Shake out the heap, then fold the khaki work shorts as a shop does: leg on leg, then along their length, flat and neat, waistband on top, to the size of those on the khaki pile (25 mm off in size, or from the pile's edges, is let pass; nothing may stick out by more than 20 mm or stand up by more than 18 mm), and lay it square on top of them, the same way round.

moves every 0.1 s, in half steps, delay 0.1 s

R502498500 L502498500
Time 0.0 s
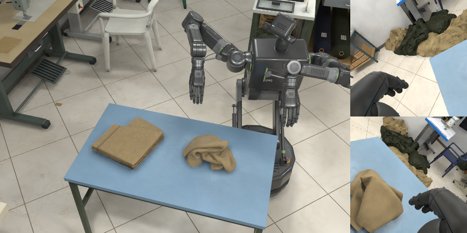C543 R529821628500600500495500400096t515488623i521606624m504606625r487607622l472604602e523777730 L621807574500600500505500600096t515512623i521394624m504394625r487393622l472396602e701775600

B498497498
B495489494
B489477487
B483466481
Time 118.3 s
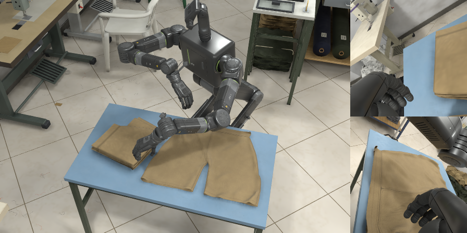C543 R510848642500600500568500427042t515518624i521575625m504576625r487576622l472578610e431809706 L462848552500600500600500502043t515482624i521424626m504424625r488424622l472422609e549826587

hold
hold
hold
hold
R504510503500494500500 L500510502
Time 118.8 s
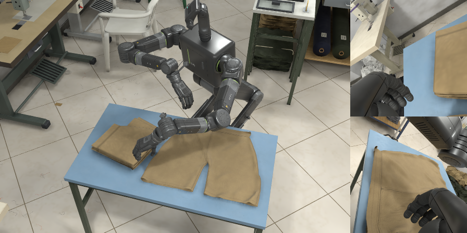C543 R511848642500600500568500427042t515518624i521575625m504576625r487576622l472578610e431809705 L462848552499600500600501502043t515482624i521424626m504424625r488424622l472422609e549826587

R506524503498490498500 L498522500500502500500
R506536501498484498500 L496534497500504500500
R504538501498482498500 L494538497500504500500
R508542501498480498500 L494544497500504500500
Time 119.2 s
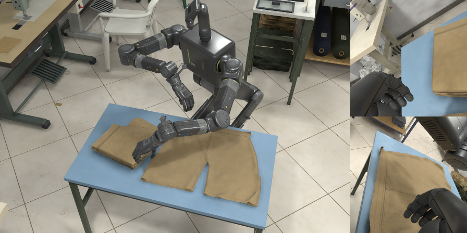C543 R511853642501600500574499433042t515518624i521575625m504576625r487576622l472578610e431813705 L462853551499600500600501501043t515482624i521424626m504424625r488424622l472422609e548828588

R509546504496478497500 L494546497500506500500
R508548501496476497500 L494546497
R506548501497474495500 L494548497498506500500
R506548501497474495500 L494548497498506500500
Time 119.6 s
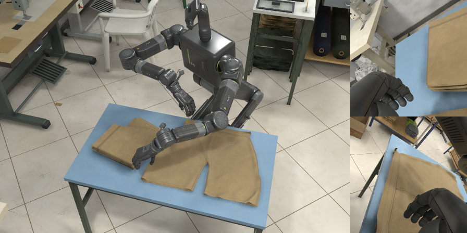C543 R513863642503600499584497445042t515518624i521575625m504576625r487576622l472578610e432821706 L461863550500600500600500497043t515482624i521424626m504424625r488424622l472422609e547831589

R506548503496474497500 L496546499500506500500
R506546503496474497500 L498542500500504500500
R504542503498478498500 L500540500500504500500
R502538502498486498500e508522500 L498538502
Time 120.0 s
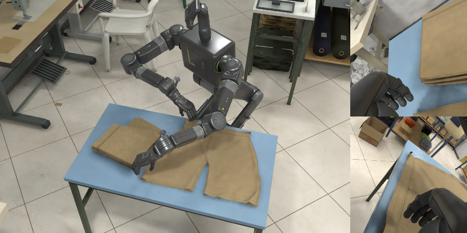C543 R514873642506600497592494461042t515518624i521575625m504576625r487576622l472578610e434829706 L460873549500600500600500494043t515482624i521424626m504424625r488424622l472422609e545834591

R500534502 L498534502
R500532502 L500530502
R502528502 L502526502
R502524502 L501524504
